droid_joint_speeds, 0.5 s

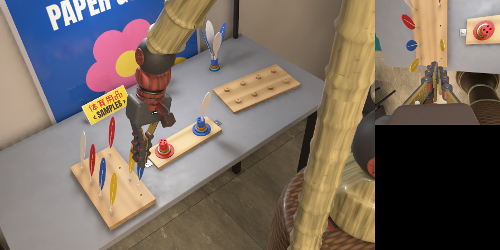R joints -39 5 39 102 32 31 -4, 377 382 150, -8 29 -95, 27 -92 -30, 0. Torso joints 285. Base. Camera -275 441 873, 69 -20 -70, -34 -94 -7

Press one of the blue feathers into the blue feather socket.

[0.35, -0.02, -0.01, -0.03, -0.07, 0.16, -0.26, 1.00, 0.000, 0.000, 0.000, 0.000]
